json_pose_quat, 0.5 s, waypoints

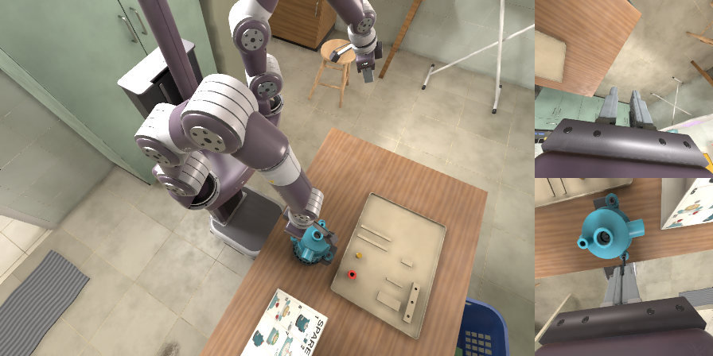R 360 -124 287, 0 0 -100, 1 -100 0, 5. L 328 429 421, 32 30 -90, -38 91 16, 24. Base. Camera 395 -318 1004, -25 37 -89, 86 51 -3
{"right": {"position": [0.360, -0.124, 0.287], "rotation": [0.001, -1.000, -0.007, 0.000], "gripper": 0.005}, "left": {"position": [0.328, 0.429, 0.421], "rotation": [0.191, -0.177, 0.958, 0.119], "gripper": 0.024}, "base": [0.000, 0.000, 0.000]}

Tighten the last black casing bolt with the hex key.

{"right": {"position": [0.359, -0.123, 0.273], "rotation": [0.001, -1.000, -0.006, 0.000], "gripper": 0.000}, "left": {"position": [0.328, 0.430, 0.420], "rotation": [0.190, -0.177, 0.959, 0.116]}, "base": [0.000, 0.000, 0.001]}
